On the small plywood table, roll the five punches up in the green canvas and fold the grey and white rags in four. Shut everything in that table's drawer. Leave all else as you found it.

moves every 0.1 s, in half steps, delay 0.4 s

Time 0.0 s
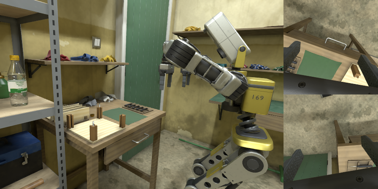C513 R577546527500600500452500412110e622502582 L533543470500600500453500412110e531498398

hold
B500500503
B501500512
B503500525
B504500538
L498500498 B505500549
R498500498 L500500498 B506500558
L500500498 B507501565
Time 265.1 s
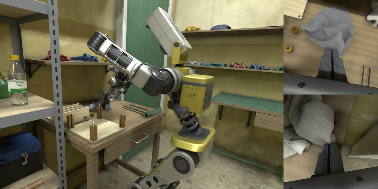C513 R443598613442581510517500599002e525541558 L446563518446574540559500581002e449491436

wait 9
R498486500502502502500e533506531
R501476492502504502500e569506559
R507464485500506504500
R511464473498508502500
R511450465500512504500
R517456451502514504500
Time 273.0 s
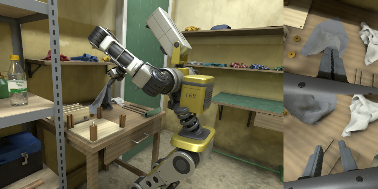C513 R489563555424564490489503599030e601529577 L446545519443570542559500580002e454483431

R496482500496474520500 L497420508505500507500
R496482500496476520500 L497420506506500505500
R496482498494476518500 L497422506504500504500e521478494
R498482498497478516500 L499430506504500504500
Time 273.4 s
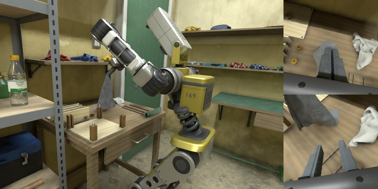C513 R488559555420553473470504595030e604530576 L445528520440567544559500580002e457478428

R498484498497482514500 L499442506504500504500
R498490498497486512500 L500458502
R498494500497490508500 L498470502502500502500
R500496500500494504500 L498484502
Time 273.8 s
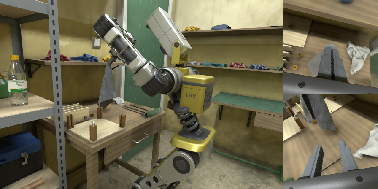C513 R487555555420541457453502588030e603532576 L445511522438563546559500580002e461474427

hold
hold
hold
hold
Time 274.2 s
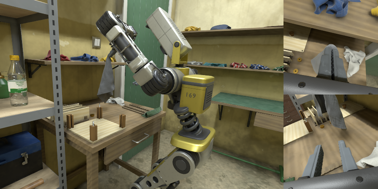C513 R487553555421534449445500584030e602534576 L445502522437561547560500580002e462473426

hold
hold
hold
hold
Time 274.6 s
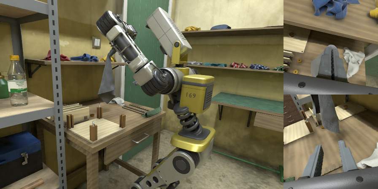C513 R487553555421534448445499583030e602534576 L445502522437561547560500580002e462473426

hold
hold
hold
hold
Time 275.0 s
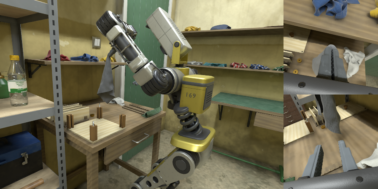C513 R487553555421534448445499583030e602534576 L445502522437561547560500580002e462473426

hold
hold
hold
hold
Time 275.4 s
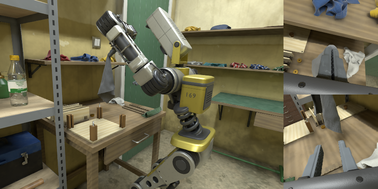C513 R487553555421534448445499583030e602534576 L445502522437561547560500580002e462473426

hold
hold
hold
hold
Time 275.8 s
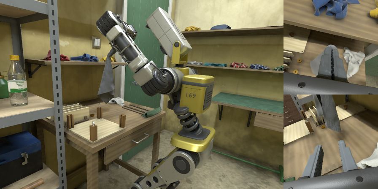C513 R487553555421534448445499583030e602534576 L445502522437561547560500580002e462473426

hold
B499500500
B492500500
B478500500
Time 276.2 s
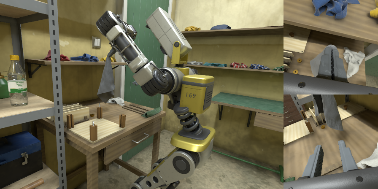C513 R487553555421534448445499583030e602534576 L445502522437561547560500580002e462473426

B463500500
B451500500
B444500500
L502498498 B443500500
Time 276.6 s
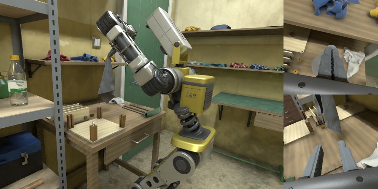C513 R488553554421534448445500583030e605534574 L446502521437562547560500580002e465473424

B446500500
B454500499
L498502502 B466500499
B481500500
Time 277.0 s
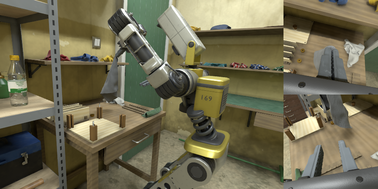C513 R506553541421534448445500583030e623534560 L464502508437561547560500580002e484473410

hold
hold
hold
hold
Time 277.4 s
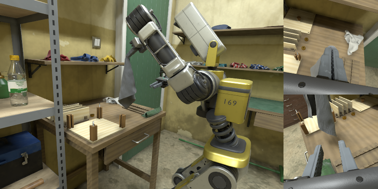C513 R521552530421534449445499584030e636534551 L479502497437561547560500580002e496473401

hold
hold
hold
hold
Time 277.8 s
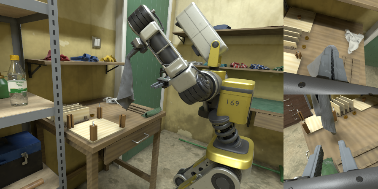C513 R520553530421534448445500584030e635534551 L478502497437561547560500580002e496473401

hold
hold
hold
hold
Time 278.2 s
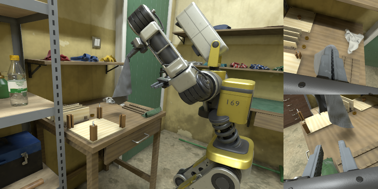C513 R520553530421534448445499584030e635534551 L479502497437561547560500580002e496473401

hold
hold
hold
hold
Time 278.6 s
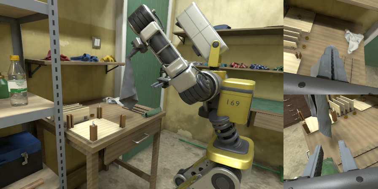C513 R521553530421534448445499584030e636534551 L479502497437561547560500580002e496473401

hold
hold
hold
hold
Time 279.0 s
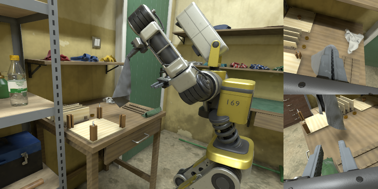C513 R521553530421534448445499584030e636534551 L479502497437561547560500580002e496473401

hold
hold
hold
hold
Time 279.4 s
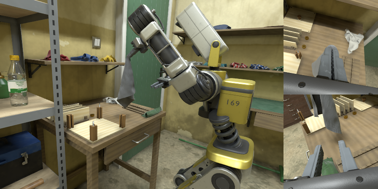C513 R521553530421534448445499584030e636534551 L479502497437561547560500580002e496473401

hold
hold
hold
hold
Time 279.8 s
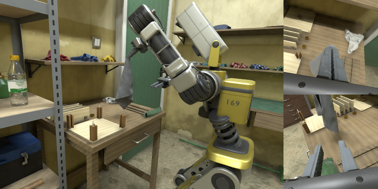C513 R521553530421534448445499584030e636534551 L479502497437561547560500580002e496473401

hold
hold
hold
hold
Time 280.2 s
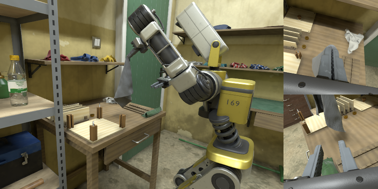C513 R521553530421534448445499584030e636534551 L479502497437561547560500580002e496473401

hold
hold
hold
hold
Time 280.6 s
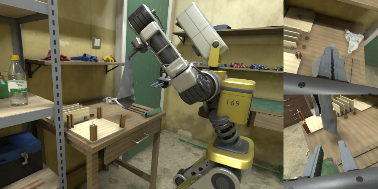C513 R521553530421534448445499584030e636534551 L479502497437561547560500580002e496473401

hold
hold
hold
hold
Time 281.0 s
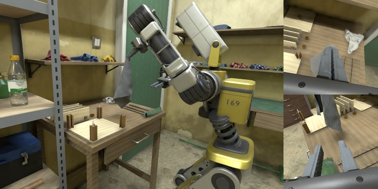C513 R521553530421534448445499584030e636534551 L479502497437561547560500580002e496473401

hold
hold
hold
hold
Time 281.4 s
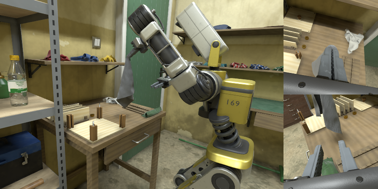C513 R521553530421534448445499584030e636534551 L479502497437561547560500580002e496473401

hold
hold
hold
hold
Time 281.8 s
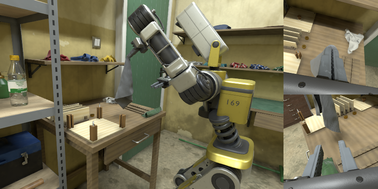C513 R521553530421534448445499584030e636534551 L479502497437561547560500580002e496473401

hold
hold
hold
hold
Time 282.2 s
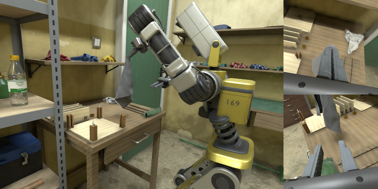C513 R521553530421534448445499584030e636534551 L479502497437561547560500580002e496473401

hold
R498502498498500502500 L500502500
R498504496498500504500
R497506494495502508500 L500504500
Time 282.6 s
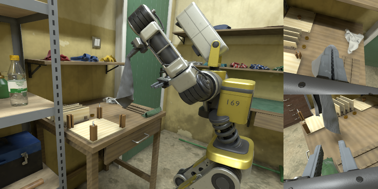C513 R521553530421534448445499584030e636534551 L479502497437561547560500580002e496473401

R495508491495502510500 L500506500
R495510488493502511500 L500508502
R493510485491502513500 L500510502
R493512485491502513500 L500510500
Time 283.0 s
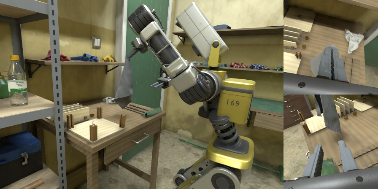C513 R520553529420530448445499584030e636535551 L479502497437561547560500580002e496473401

R493512485491504513500 L500510500
R493512485491504515500 L500510500
R493512487491502515500 L500510500
R493512487493502515500 L498510500
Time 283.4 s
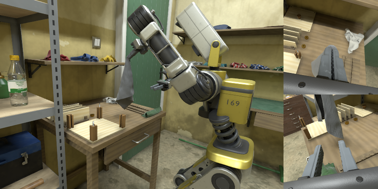C513 R519555527417521448447500584030e636538551 L479504497437561547560500580002e496473402

R493512487493504513500 L498510500
R495512488493502511500 L500508502
R495510489493502509500 L500506502
R497506494495502508500 L500506500
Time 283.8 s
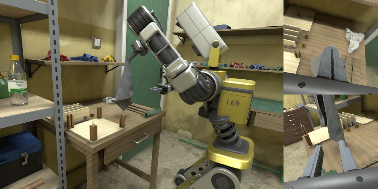C513 R517558524415509449448500586030e636544550 L479506497437561547560500580002e495474402

R498504496495502506500
R498502498
hold
hold
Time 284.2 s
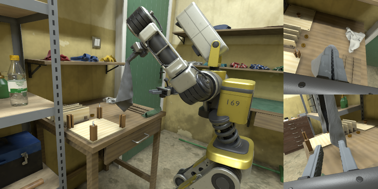C513 R516560521413499450450500587030e635549548 L478508498437561547560500580002e495474402

hold
hold
hold
hold
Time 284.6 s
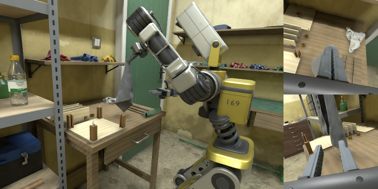C513 R516561521413497451451500587030e635550548 L479508498437561547560500580002e495474402

hold
hold
hold
hold
hold
